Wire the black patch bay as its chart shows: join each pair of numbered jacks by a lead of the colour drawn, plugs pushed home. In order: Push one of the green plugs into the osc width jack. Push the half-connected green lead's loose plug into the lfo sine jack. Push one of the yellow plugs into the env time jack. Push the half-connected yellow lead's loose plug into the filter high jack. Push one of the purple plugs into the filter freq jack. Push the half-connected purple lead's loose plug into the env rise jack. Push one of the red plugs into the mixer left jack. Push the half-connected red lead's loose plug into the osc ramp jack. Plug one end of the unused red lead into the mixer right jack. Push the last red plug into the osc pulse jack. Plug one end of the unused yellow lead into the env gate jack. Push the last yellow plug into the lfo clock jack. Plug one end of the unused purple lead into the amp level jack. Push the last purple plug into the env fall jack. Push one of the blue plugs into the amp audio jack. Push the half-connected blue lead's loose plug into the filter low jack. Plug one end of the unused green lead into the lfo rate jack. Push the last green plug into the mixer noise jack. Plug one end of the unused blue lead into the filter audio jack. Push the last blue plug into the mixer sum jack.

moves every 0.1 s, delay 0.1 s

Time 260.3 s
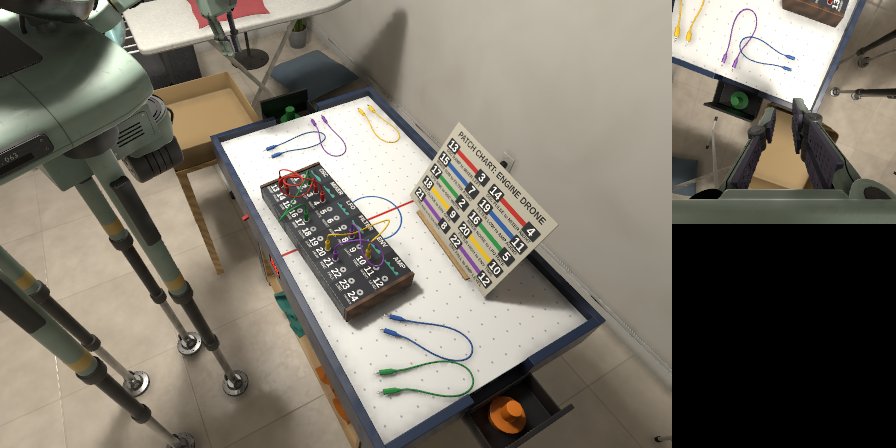C551 R428647527521596482435500424021e345623493

B503505500
hold
hold
R501500500500500500505
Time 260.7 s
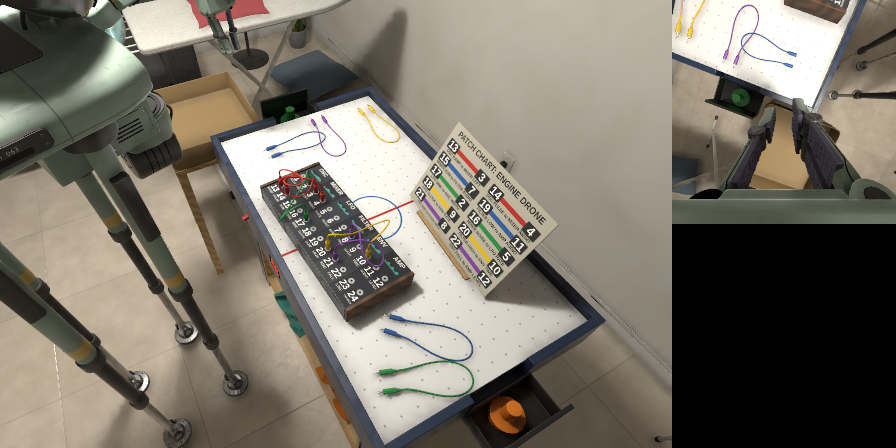C551 R427647529521596483435500424021e343623496

R507504501500501500500
R515508503501502501500
R527515505502503501500
R539521508503504502500
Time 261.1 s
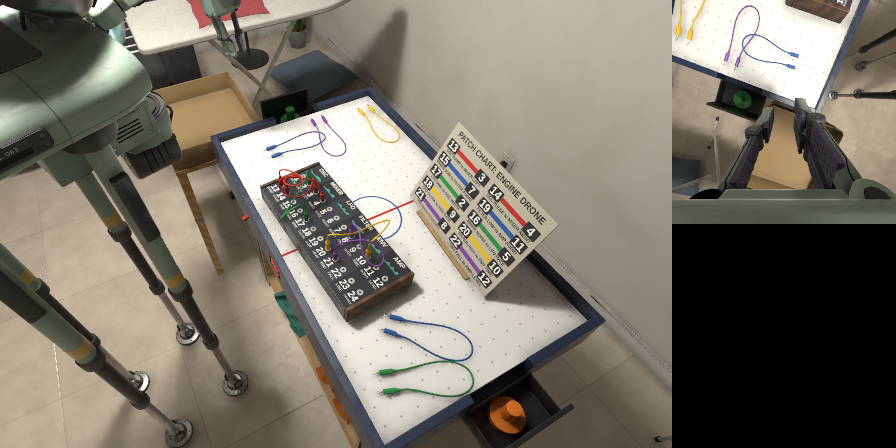C551 R431650529519597483433500425026e345624497

R551528510504505502500
R559532512505505502500
R562534512505506502500
R564534512505507503500
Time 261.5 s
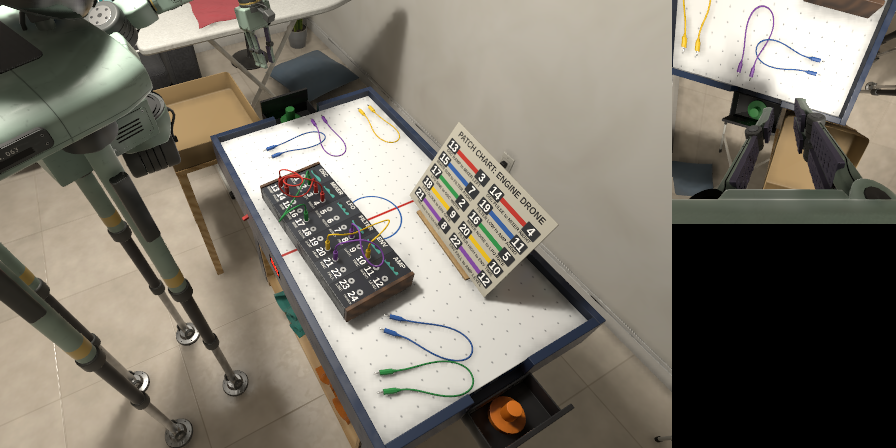C551 R452661534515598487428501430026e360625507

R565535512505507503500
R563534512505506502500
R565535512505506502500
R564535513505506503500
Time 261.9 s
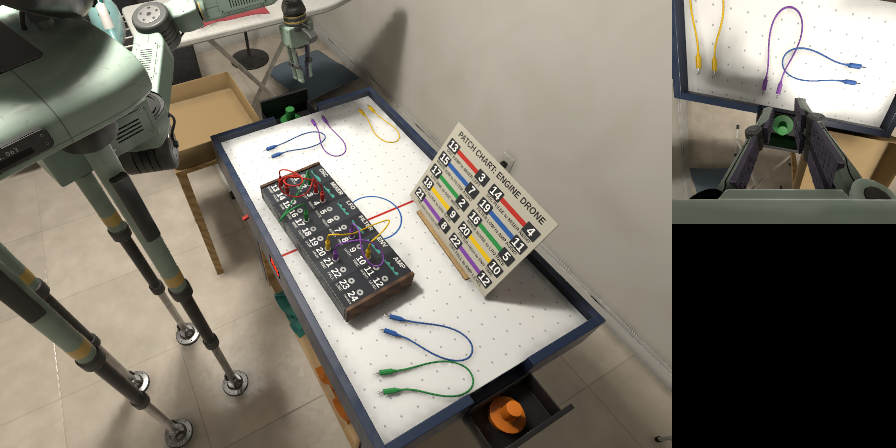C551 R476674538510599490422502437026e385629515

R565536513505507503500
R563535512505507503500
R562535512505507502500
R557534512504506502500
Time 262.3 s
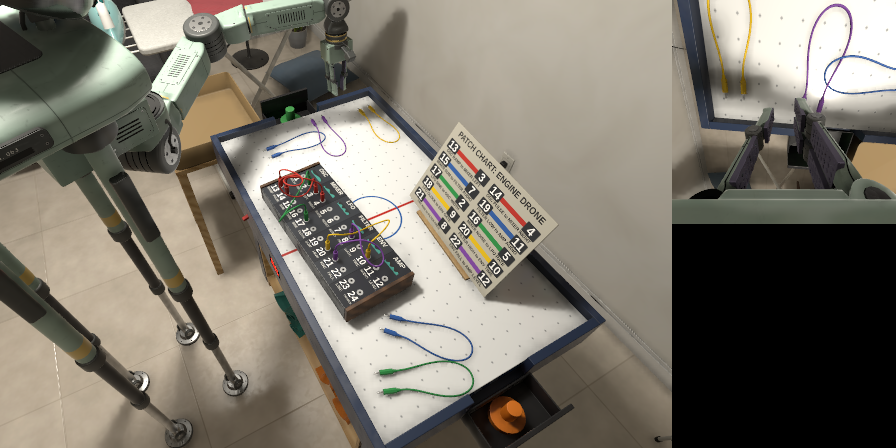C551 R505690544503600496416500446026e415635515

R546532510503504502500
R534527508503503501500
R520520506503502500500
R509513504502501500500
